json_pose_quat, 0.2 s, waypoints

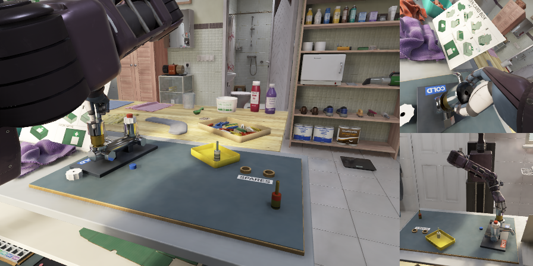R 515 132 955, 0 0 -100, 87 50 0, 44, tips 12 11 104, 20 67 105, 5 67 105, -9 35 47, -18 35 43. Base. Camera -114 -383 1155, 92 26 -30, 27 -96 -1
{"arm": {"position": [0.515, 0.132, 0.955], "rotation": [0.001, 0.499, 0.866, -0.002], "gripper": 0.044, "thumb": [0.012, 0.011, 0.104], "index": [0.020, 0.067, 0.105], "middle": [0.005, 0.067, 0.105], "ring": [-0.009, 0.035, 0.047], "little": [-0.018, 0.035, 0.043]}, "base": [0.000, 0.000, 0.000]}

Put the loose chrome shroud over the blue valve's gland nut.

{"arm": {"position": [0.515, 0.131, 0.945], "rotation": [0.008, 0.499, 0.866, -0.004], "gripper": 0.029, "thumb": [0.013, 0.026, 0.102], "index": [0.020, 0.060, 0.104], "middle": [0.005, 0.060, 0.103]}}
